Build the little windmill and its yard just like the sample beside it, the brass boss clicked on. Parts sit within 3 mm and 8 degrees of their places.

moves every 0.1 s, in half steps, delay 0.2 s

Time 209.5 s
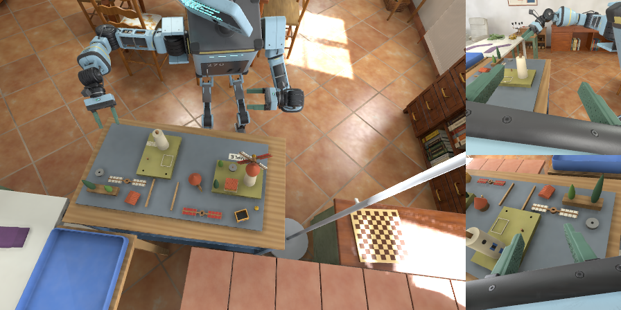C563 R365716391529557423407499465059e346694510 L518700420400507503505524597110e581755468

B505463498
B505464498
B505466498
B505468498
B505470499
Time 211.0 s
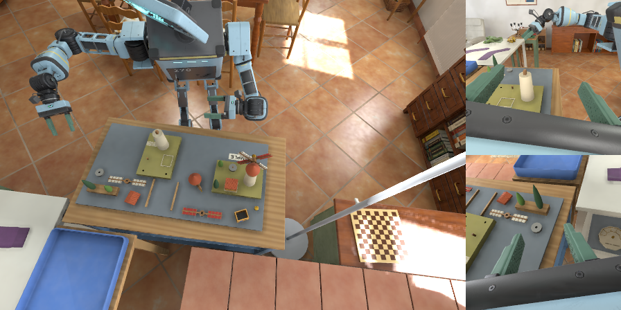C563 R322716382528557423406499466059e306694501 L476700409400507505507524597110e540755455

hold
hold
hold
hold
hold
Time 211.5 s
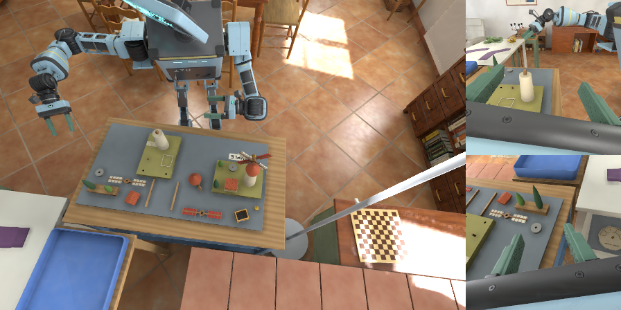C563 R323716382528557423406499466059e306694501 L476700409400507505506524597110e540755455

L490512493486502495474
L483524486470502488500
L479528482466502486500
L479526482466504486500
L480526483466504486500
L480528483464502485500
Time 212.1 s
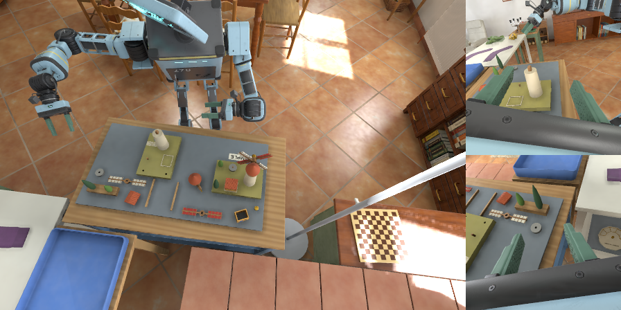C563 R323716382528557423406499466059e306694501 L472705406401516504511543590084e539754453

L480528483466502484500
L481528482467502485500
L483528480466502486500
L481528482466504486500
L481526485467506485500
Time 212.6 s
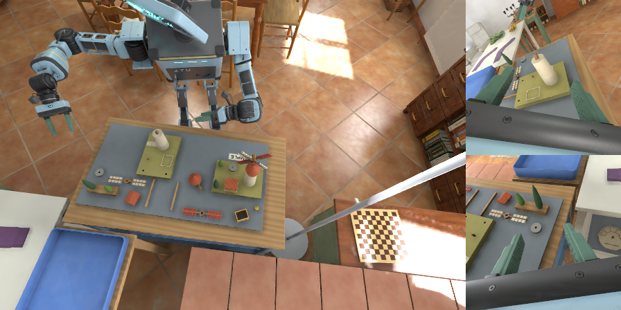C563 R323716382528557423406499466059e306694501 L467713401405531499521568570084e538752451

L483524486469510483500
L486524486470512482500
L486524486470512482500
L487524487469512483500
L487524487469512483500
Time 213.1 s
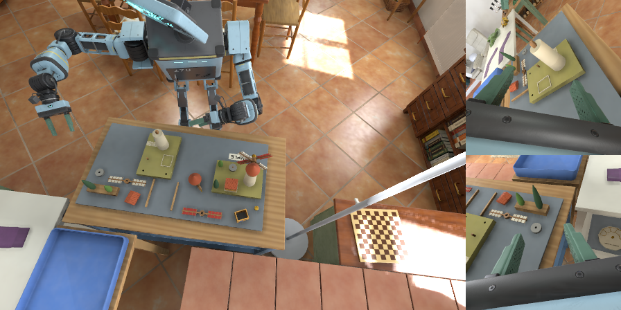C563 R323716382528557423406499466059e306694501 L462720397410544496538581544084e537749448

L488526486470512482500
L487524485471512483500
L487524485471512483500
L488526486469512483500
L490524487470512482500
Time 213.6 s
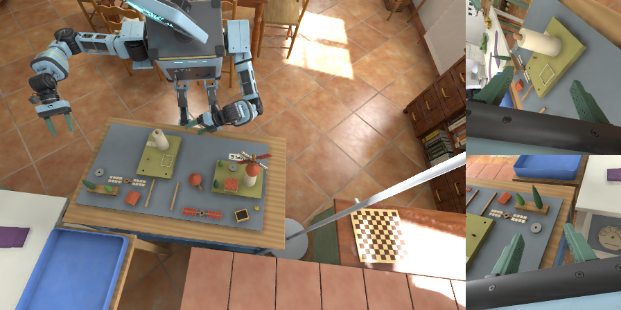C563 R323716382528557423406499466059e306694501 L458726393417556492554583515084e537746445

L491522489471514481500
L491522489474516481500
L493522490476518482500
L494520489474520481500
L494520489476518479500
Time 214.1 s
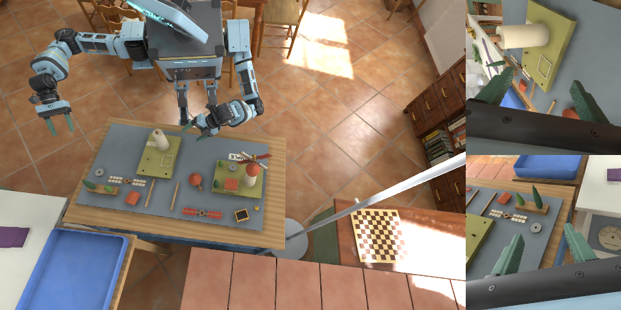C563 R323716382528557423406499466059e306694501 L456733390427567486568572484084e537743443

L494520489476518479500
L494520489476518482500
L494520489476518482500
L494520489476518479500
L496520487476518479500
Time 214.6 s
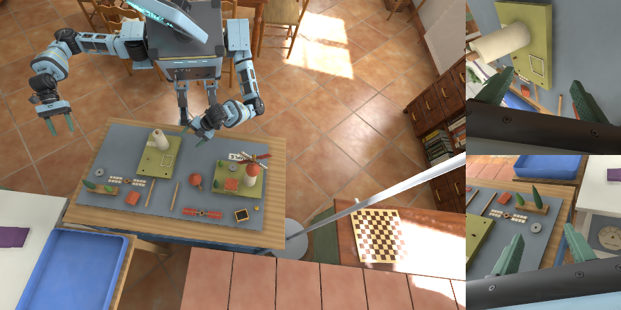C563 R323716382528557423406499466059e306694501 L454738386437575481574551457084e536740440

L496518487476520479500
L497518489477520478500
L498518490480522478500
L498516490483522478500
L498514490483522478500
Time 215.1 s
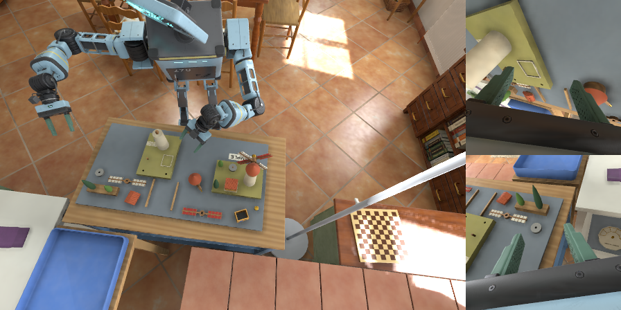C563 R323716382528557423406499466059e306694501 L453744383449582474571523434084e535736437

L498514490481522476500
L498516490481522476500
L498514490483522478500
L500514489483522478500
L500512489481522476500
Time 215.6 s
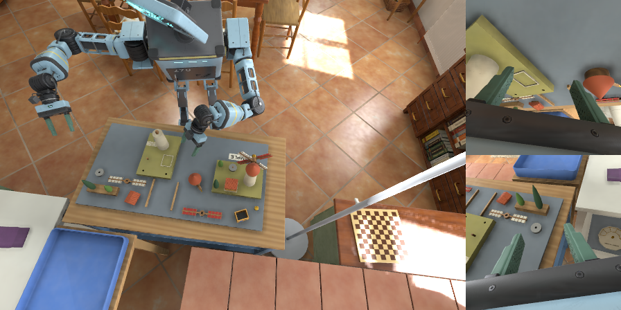C563 R323716382528557423406499466059e306694501 L452749380463587468555493417084e534731434

L500514489481522476500
L501512487483522478500
L501512487483522478500
L503512489484522476500
L503510489487522473500
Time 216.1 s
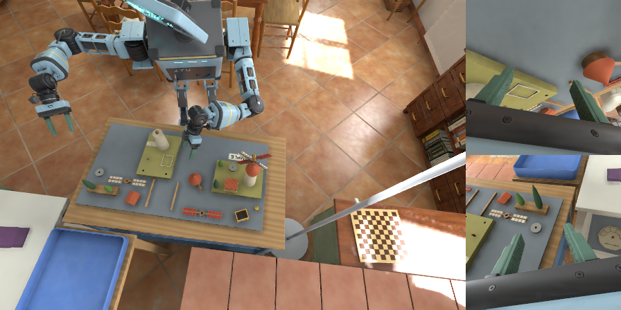C563 R323716382528557423406499466059e306694501 L452752377474588460535470411084e532727432

L503508489488520472500
L503508489488520472500
L503508491488522472500
L504506490488522472500
L504506487490522473500
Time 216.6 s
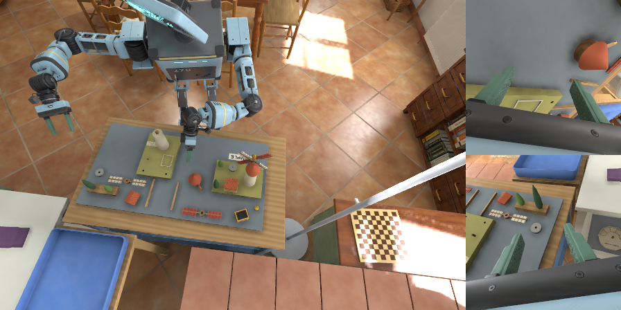C563 R323716382528557423406499466059e306694501 L453754374488587453506453412084e529722429

L503506486490522473500
L501506487488522472500
L504504487488522472500
L504502487490520473500
L504500484490520473500
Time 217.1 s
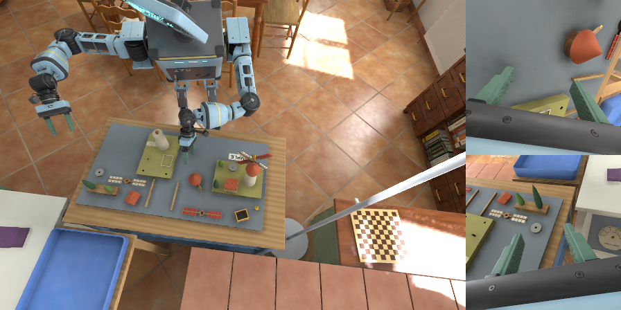C563 R323716382528557423406499466059e306694501 L454756370501583444471446421084e526717427

L504500484491520472500
L505498483491520469500
L505496483492518468500
L505492483495518468500
L504488482495518468500
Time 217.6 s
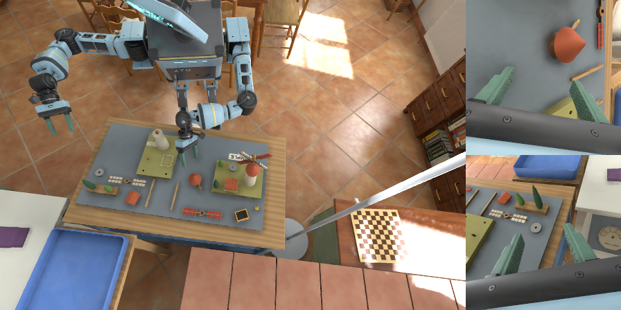C563 R323716382528557423406499466059e306694501 L455756366512576436443452433084e522712425

L503486483494516469500
L504486484494516469500e480472495
L504486484495518468500e480472495
L504490484495518468500e482478496
L505494483495516468500
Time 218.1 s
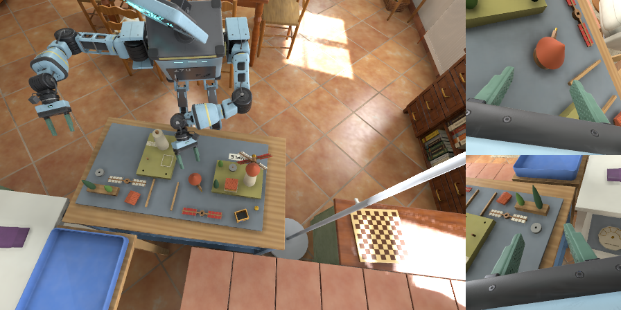C563 R323716382528557423406499466059e306694501 L456753361522567430423468445084e516705424

L507498482494516469500
L507502482494518469500
L507506482495516470500
L507508482495514476500
L503508489497508486500
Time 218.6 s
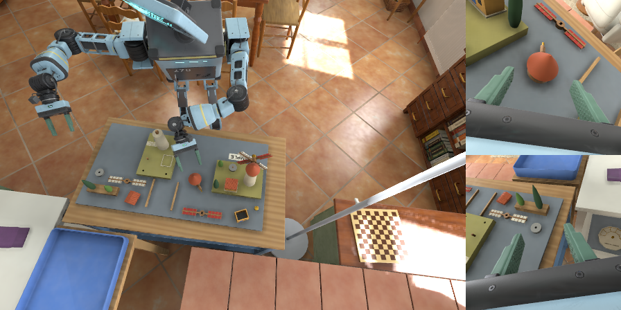C563 R323716382528557423406499466059e306694501 L458752356529555422409493460084e512702423

hold
L500500500
hold
L501502499
L505516483
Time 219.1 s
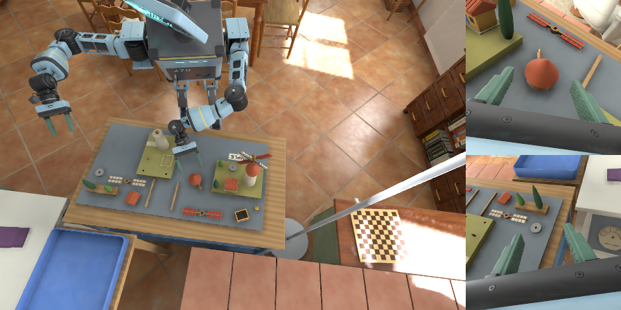C563 R323716382528557423406499466059e306694501 L459753354530551420406500465084e511702423

L514530466
L518536459499500501500
L516536460
L512530467
L510522476
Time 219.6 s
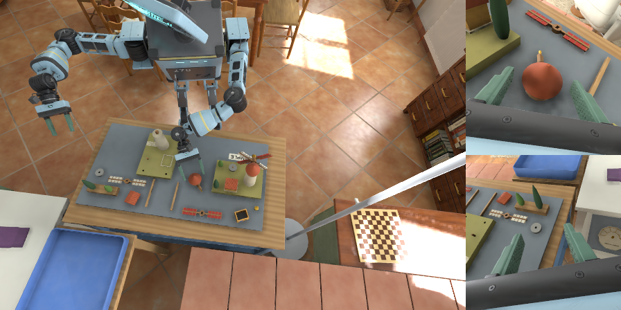C563 R323716382528557423406499466059e306694501 L462761346530551419406500465084e510707424

L504510487
L501504496
L500500500
hold
L500500500500498500460
L500500500500498500460
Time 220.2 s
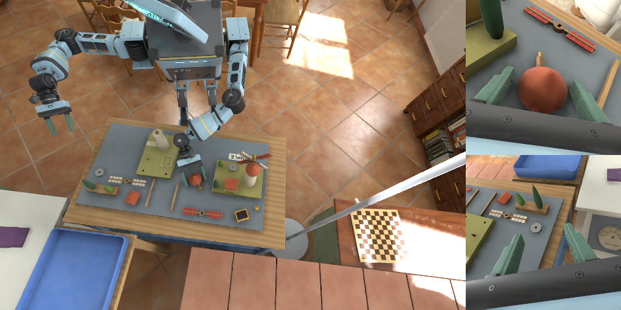C563 R323716382528557423406499466059e306694501 L463764342530551419406500465084e509709424

L499500501500500500460
L500500500500500500460
L500496500499502501490
L496478499499506501490
L491460494497510503490
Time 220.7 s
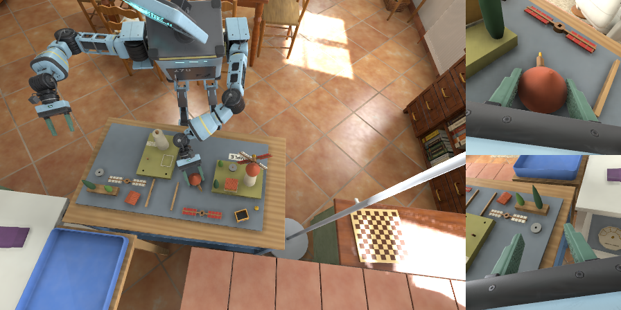C563 R323716382528557423406499466059e306694501 L463764342530551419407499464062e509709424

L477452483493520504500e517466494
L461454474492530506500
L453458468492536506500
L449464470490536507500
L449466472490536507500
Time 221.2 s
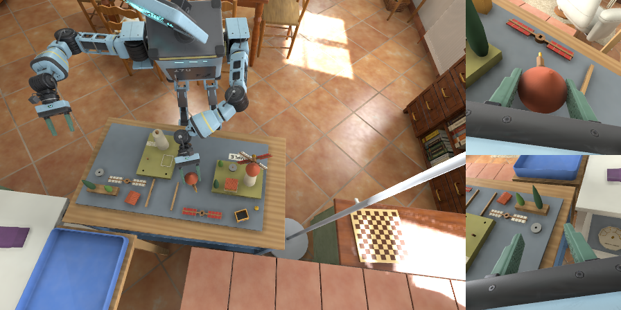C563 R323716382528557423406499466059e306694501 L456753338513548413402494482062e513702423

L449466478492536506500
L452466487493536504500
L453468491492536503500
L455466495492536503500
L455466501492536503500
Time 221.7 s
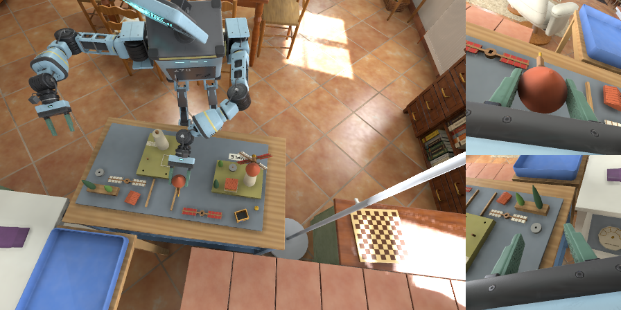C563 R323716382528557423406499466059e306694501 L442744333480541411402489517062e515700423

L455468506492536503500
L456470511493536502500
L459470516493536499500
L464470520493536499500
L465472525496536499500
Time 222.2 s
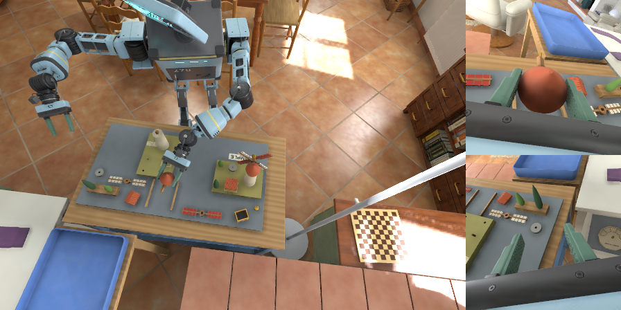C563 R323716382528557423406499466059e306694501 L430735334450534420414490550062e517696423

L466472529494536497500
L469476534494536497500
L474478539496536496500
L479478541496536496500
L482482544497538494500
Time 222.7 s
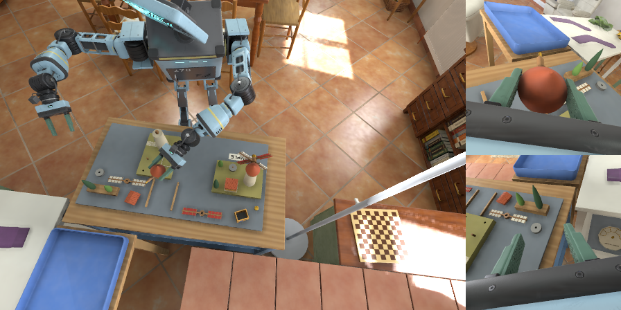C563 R323716382528557423406499466059e306694501 L421728342426531440436496577062e518688423

L488486547497536494500
L492484548497536494500
L498488551497536492500
L501488551498536490500
L505490552500536492500
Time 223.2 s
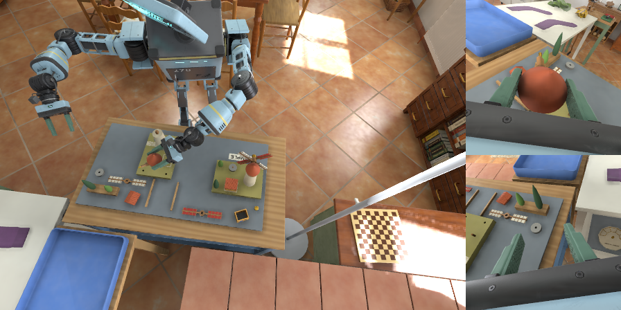C563 R323716382528557423406499466059e306694501 L418723355412534468466501594062e519681424

L512492551500536492500
L519494552500536492500
L523494553501536490500
L526494553503536489500
L528494552501534487500e497476506
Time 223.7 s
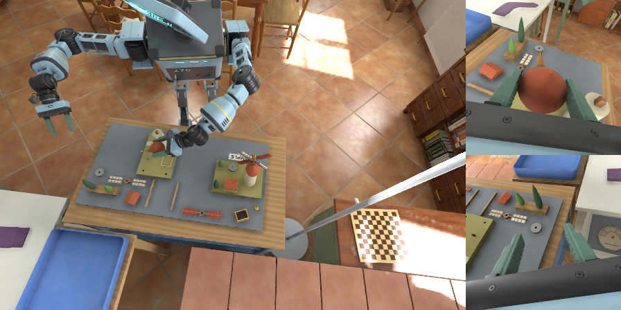C563 R323716382528557423406499466059e306694501 L422721371410543502504503600062e521675425

L528496549501532490500e499478507
L526496545501530490500
L516498527501518493500
hold
hold
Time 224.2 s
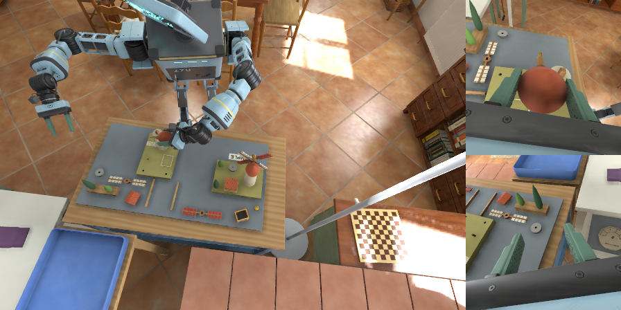C563 R323716382528557423406499466059e306694501 L429720383418551525530500596062e520671427

hold
L483500512
L466502526
L454504536501500501500
L451506539
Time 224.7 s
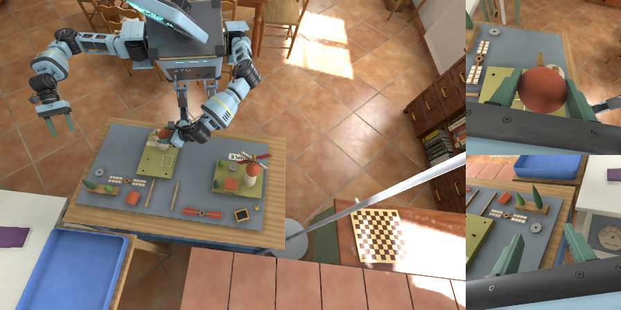C563 R323716382528557423406499466059e306694501 L425720386418552526531500595062e519670427

L457508536500500503500
L464508529
L475510520
L485512513
L493512507
